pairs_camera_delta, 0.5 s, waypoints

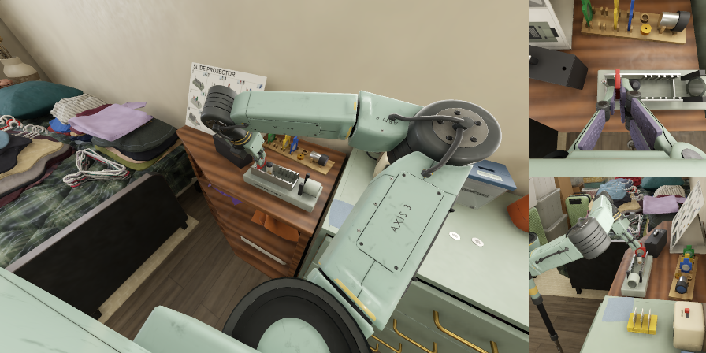R -21 -64 581, 27 28 92, 85 38 -36, 6. Camera 1321, 0 -69 -72

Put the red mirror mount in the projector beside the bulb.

position x=+0 y=+15 z=+16 rotation rx=+0.0 ry=-0.1 rz=+0.0 grip=-6
